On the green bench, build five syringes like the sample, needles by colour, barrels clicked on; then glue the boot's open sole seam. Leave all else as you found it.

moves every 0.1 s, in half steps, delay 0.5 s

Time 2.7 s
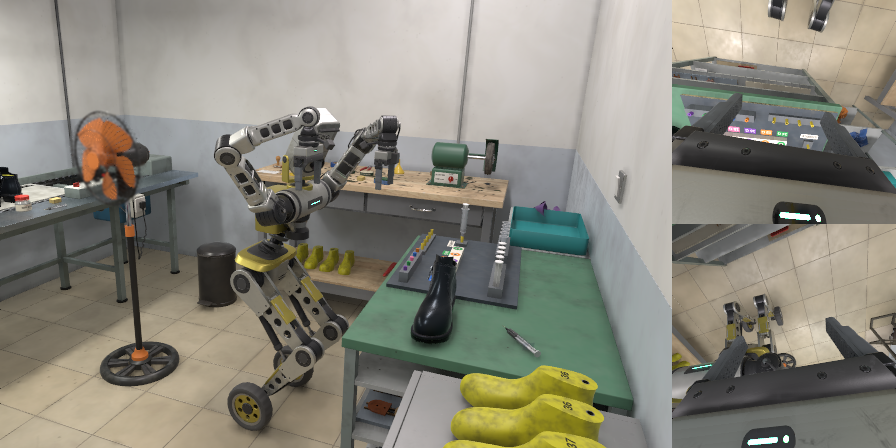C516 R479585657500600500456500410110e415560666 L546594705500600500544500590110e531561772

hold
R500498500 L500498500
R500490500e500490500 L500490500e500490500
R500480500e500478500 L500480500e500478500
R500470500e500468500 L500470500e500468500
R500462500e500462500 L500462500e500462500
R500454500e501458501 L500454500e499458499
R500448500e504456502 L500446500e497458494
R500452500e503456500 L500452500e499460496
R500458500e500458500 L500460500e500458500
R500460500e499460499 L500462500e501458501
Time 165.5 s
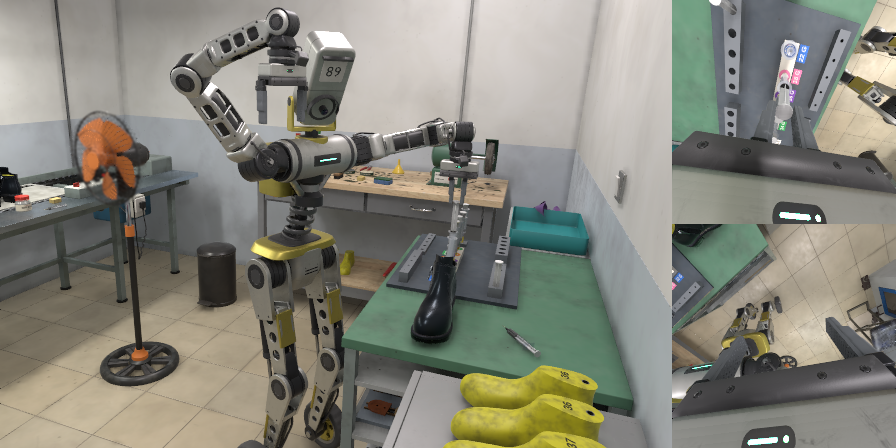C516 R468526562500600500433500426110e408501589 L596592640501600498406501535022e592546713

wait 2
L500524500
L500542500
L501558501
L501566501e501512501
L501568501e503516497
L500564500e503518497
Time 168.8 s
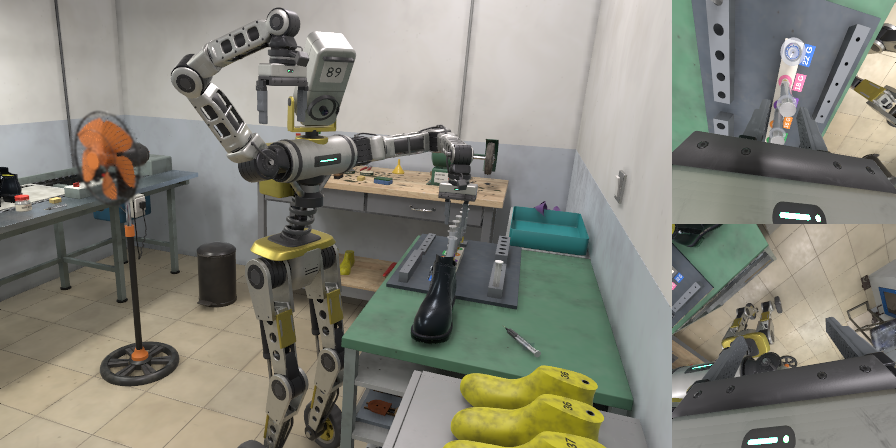C516 R468526562500600500433500426110e408502589 L597608639501600499406501535038e593551712

L548528419
L548530422
L546532426
L536534444
L519532470
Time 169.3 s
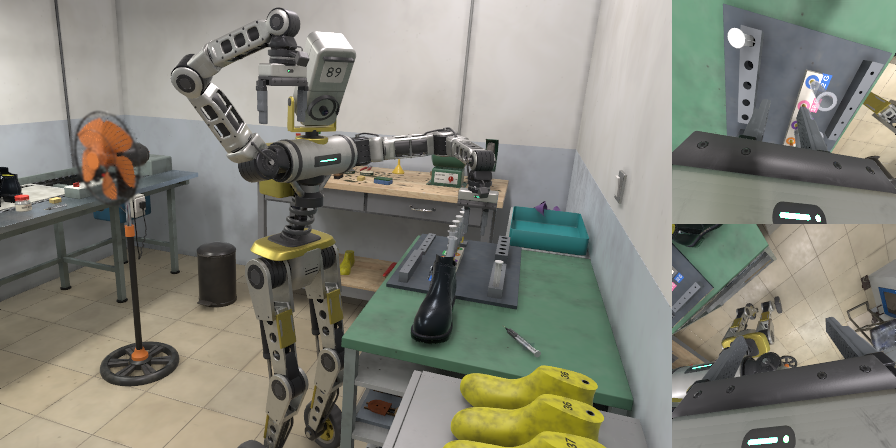C516 R468526562500600500433500426110e408502589 L608610620500600500406500535038e595552691

L509524489
hold
L501504501500500500500
hold
L500500500
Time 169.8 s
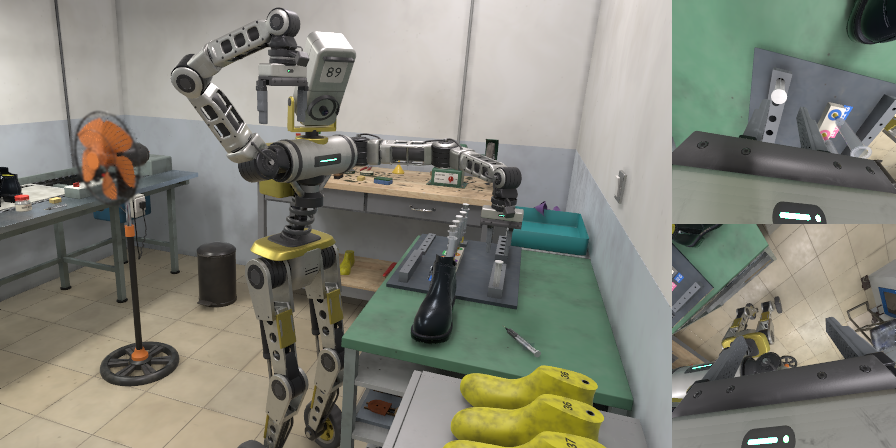C516 R468526562500600500433500426110e408502589 L620618601500600500406500535038e589558666

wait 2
L500512500
L499524499
L499520499
L500506500
hold
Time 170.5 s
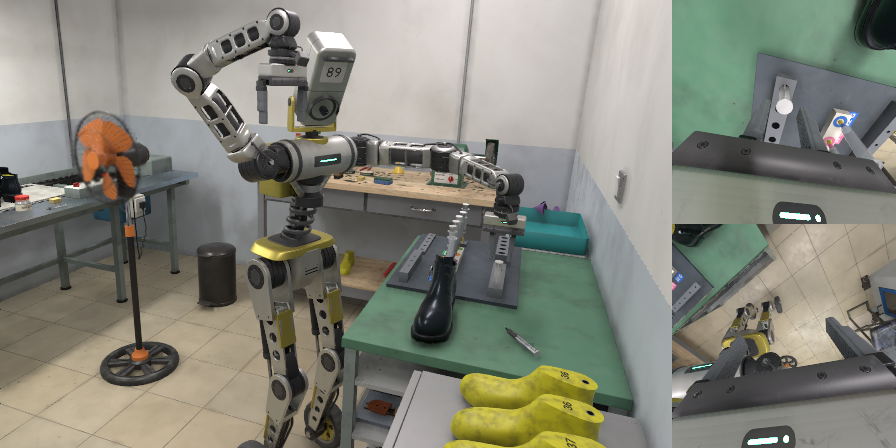C516 R468526562500600500433500426110e408502589 L621621599500600500406500535038e588560664

L500500500500500500476
hold
hold
hold
L500498500
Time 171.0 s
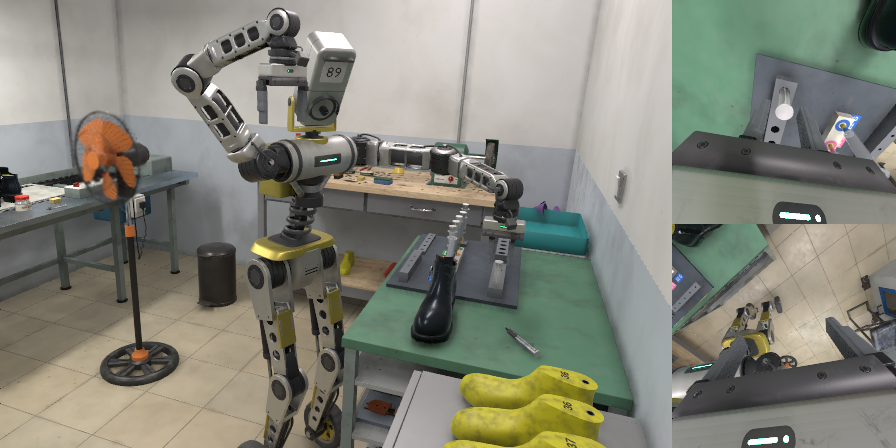C516 R468526562500600500433500426110e408502589 L620625599500600500406500535038e588561663

L500490500
L500478500
L500458500
L497440503
L482428516501500501500e509454525
L464424529503500503500
L451430541
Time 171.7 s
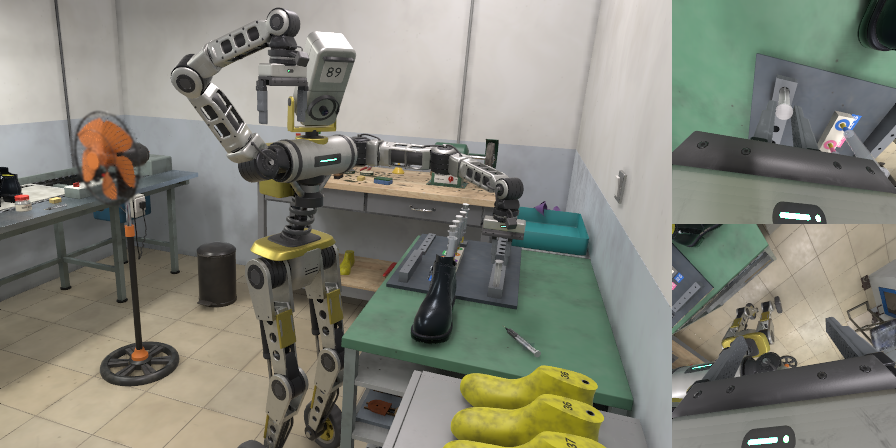C516 R468526562500600500433500426110e408502589 L621624599500600500406500535022e588561663

L444438548503500503500
L438440550503500506500
L438440550503500506500
L438440550504500504500
L439444549
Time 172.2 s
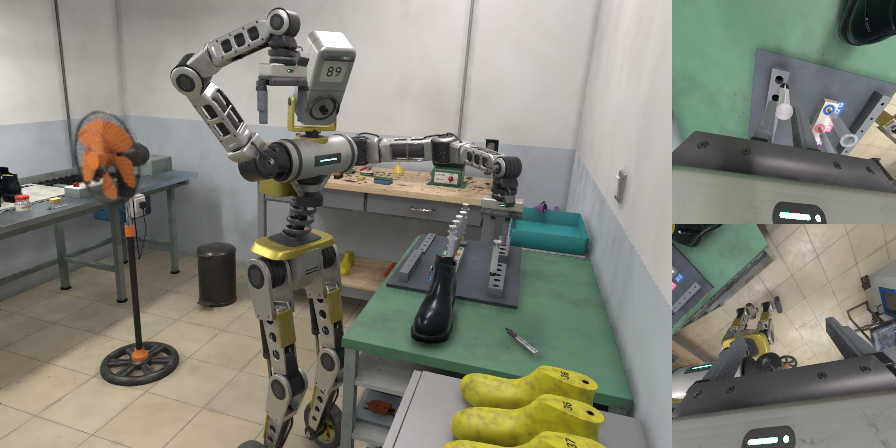C516 R468526562500600500433500426110e408501589 L617608602500600500406500535022e590552669

L450466540503500503500
L463492531
L479506516501500504500
L494508505
hold
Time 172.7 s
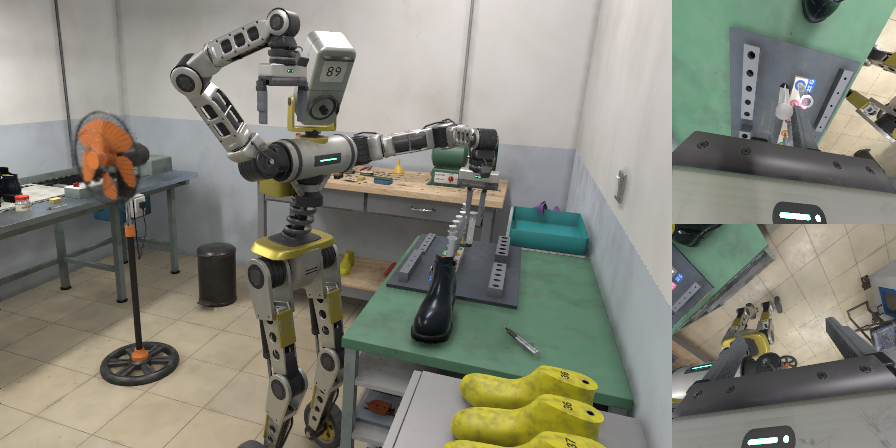C516 R468526562500600500433500426110e408501589 L601591616497600502406496535022e593543686

hold
hold
hold
hold
L500502500
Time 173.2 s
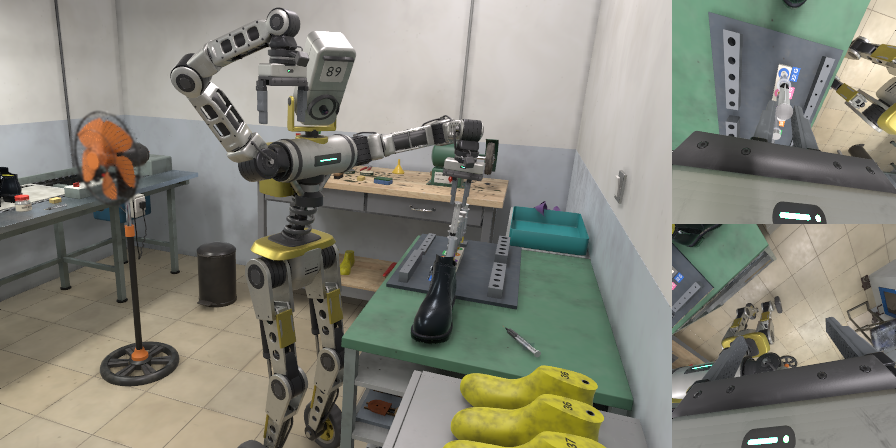C516 R468526562500600500433500426110e408501589 L592588623495600504407494535022e593542692

L501506499
L500512500
L500520500
L500526503
L498530504
L499526501
L500516500
hold
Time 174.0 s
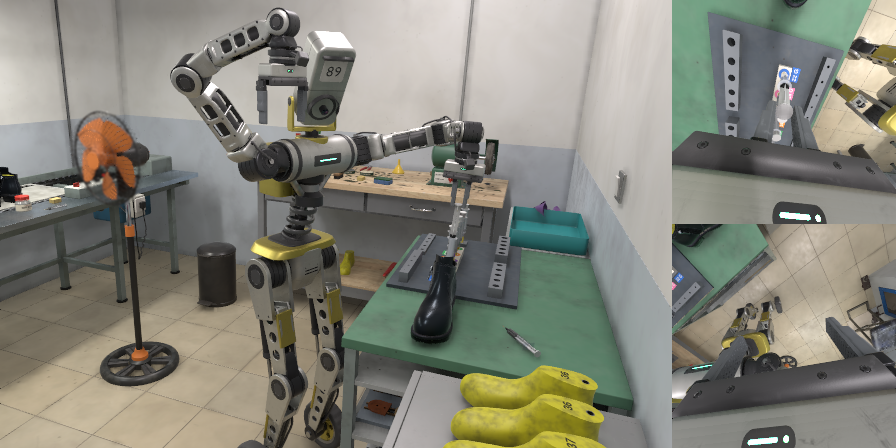C516 R468526562500600500433500426110e408501589 L593589623495600503407494535022e593543692

hold
hold
L494518508497500494500e499496514
L487530512493500490500
L479540516491500487500
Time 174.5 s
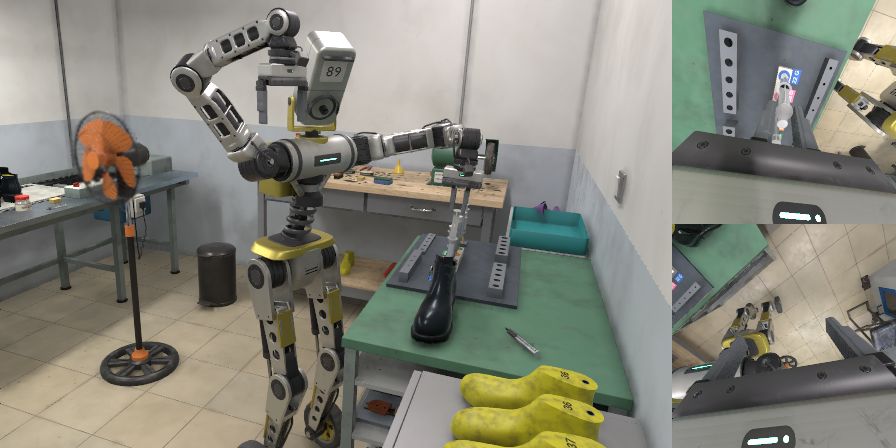C516 R468526562500600500433500426110e408501589 L592594623495600503407494535022e593545693

L478548517491500484500
L482556516491500487500
L488560511493500493500
L496560504497500497500
L503558500
L504550499
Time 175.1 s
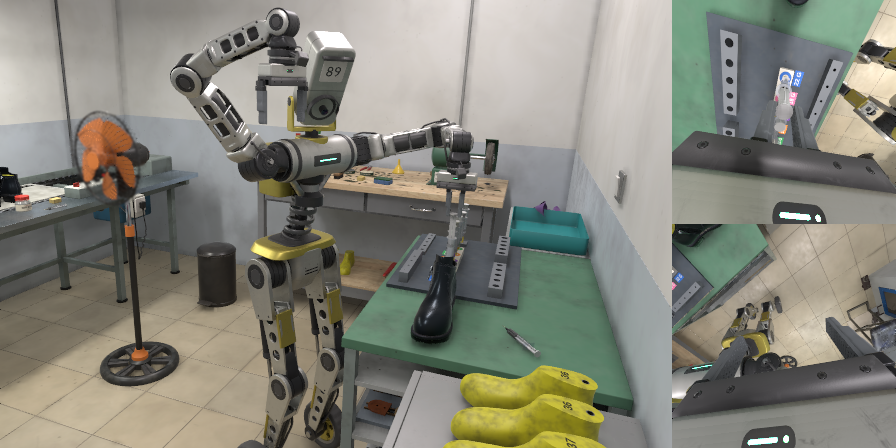C516 R468526562500600500433500426110e408502589 L590598624502600498406502535022e594545697

L504542499
L503536503
L503530506
L500514506504500502500
L498498507
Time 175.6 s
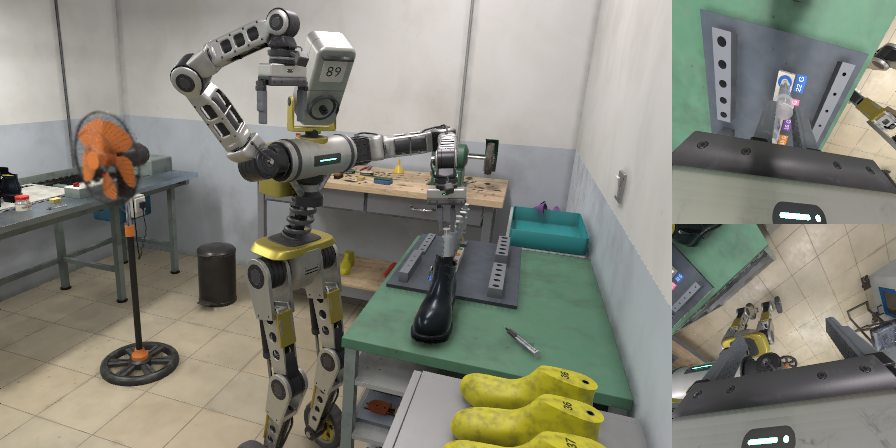C516 R468526562500600500433500426110e408502589 L587611626509599493407511535022e594550701

L498496507
L498496504501500501490
hold
L497500500
hold
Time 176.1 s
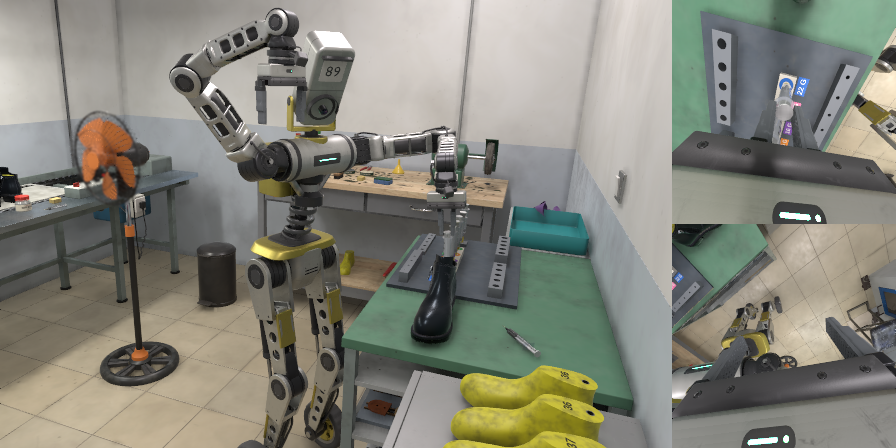C516 R468527562500600500433500426110e408502589 L588612626510599492407512535022e594551701

hold
L499500501
hold
hold
hold
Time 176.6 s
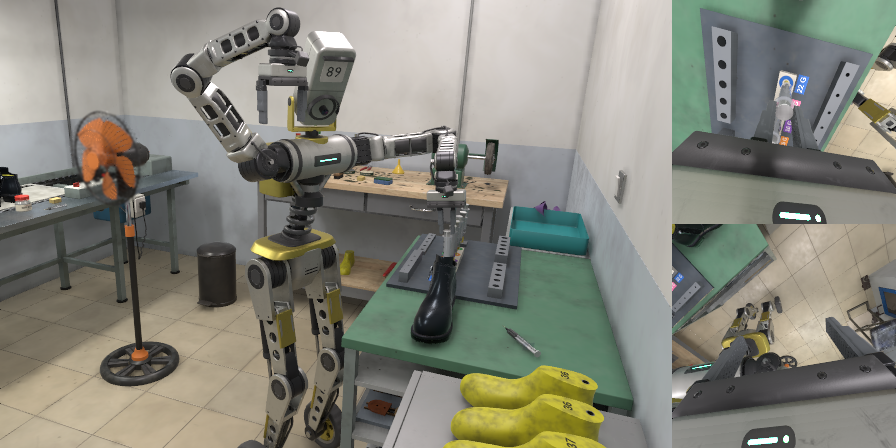C516 R468526562500600500433500426110e408502589 L588611626510599493407512535022e594550701

hold
hold
hold
hold
hold
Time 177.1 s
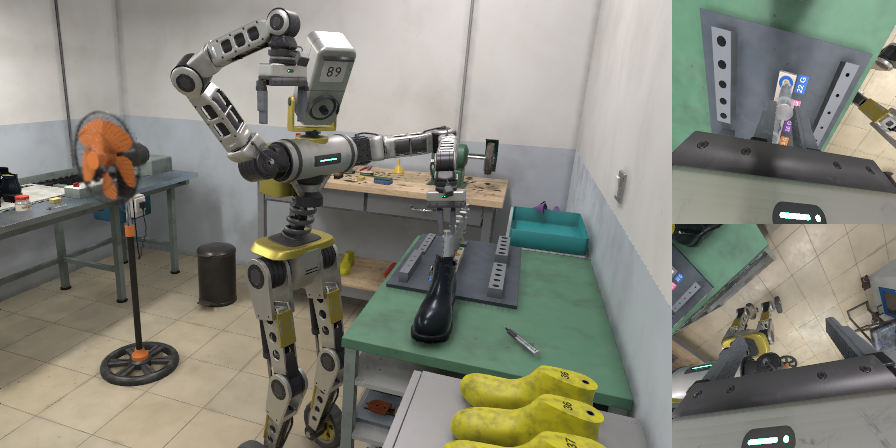C516 R468526562500600500433500426110e408501589 L588612626510599493407512535022e594550701

L503500497504500507500
L510500493508500512500
L512500492509500513500
L509500492509500513516
L504500496
